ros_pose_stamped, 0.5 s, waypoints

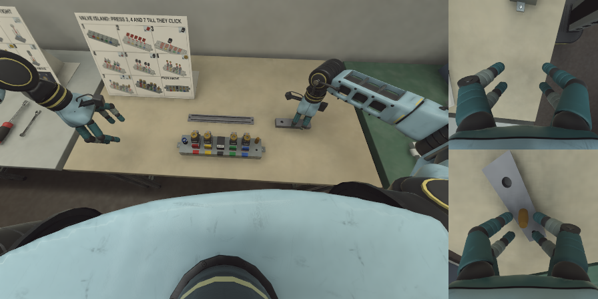R 439 -357 39, -7 -10 -99, 83 -56 0, 30, tips 19 -24 131, 19 23 131, -19 23 131, -19 -23 131. L 388 321 166, 0 -22 -98, -100 2 0, 58, tips 19 37 131, 19 -37 131, -19 -36 131, -19 37 131. Base. Camera 111 -5 573, 39 -4 -92, -9 -100 0
right_pose: {position: {x: 0.4394, y: -0.3567, z: 0.0391}, orientation: {x: 0.882, y: 0.468, z: -0.052, w: 0.027}}
right_gripper: {position: 0.0304}
right_thumb: {thumb_x: 0.0186, thumb_y: -0.0235, thumb_z: 0.1314}
right_index: {index_x: 0.0186, index_y: 0.0230, index_z: 0.1309}
right_middle: {middle_x: -0.0186, middle_y: 0.0231, middle_z: 0.1310}
right_ring: {ring_x: -0.0186, ring_y: -0.0227, ring_z: 0.1311}
left_pose: {position: {x: 0.3879, y: 0.3208, z: 0.1657}, orientation: {x: 0.695, y: -0.710, z: 0.077, w: 0.076}}
left_gripper: {position: 0.0577}
left_thumb: {thumb_x: 0.0186, thumb_y: 0.0371, thumb_z: 0.1312}
left_index: {index_x: 0.0186, index_y: -0.0368, index_z: 0.1313}
left_middle: {middle_x: -0.0186, middle_y: -0.0363, middle_z: 0.1308}
left_ring: {ring_x: -0.0186, ring_y: 0.0368, ring_z: 0.1310}
base: {forward: 0.0000, left: 0.0000, turn_left: 0.000}

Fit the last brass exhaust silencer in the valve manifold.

right_pose: {position: {x: 0.4393, y: -0.3571, z: 0.0391}, orientation: {x: 0.882, y: 0.468, z: -0.052, w: 0.027}}
right_gripper: {position: 0.0159}
right_thumb: {thumb_x: 0.0186, thumb_y: -0.0134, thumb_z: 0.1314}
right_index: {index_x: 0.0186, index_y: 0.0167, index_z: 0.1309}
right_middle: {middle_x: -0.0186, middle_y: 0.0152, middle_z: 0.1311}
right_ring: {ring_x: -0.0186, ring_y: -0.0148, ring_z: 0.1312}
left_gripper: {position: 0.0581}
left_thumb: {thumb_x: 0.0186, thumb_y: 0.0367, thumb_z: 0.1311}
left_index: {index_x: 0.0186, index_y: -0.0366, index_z: 0.1313}
left_middle: {middle_x: -0.0186, middle_y: -0.0362, middle_z: 0.1307}
left_ring: {ring_x: -0.0186, ring_y: 0.0371, ring_z: 0.1311}
base: {forward: 0.0002, left: 0.0000, turn_left: 0.000}
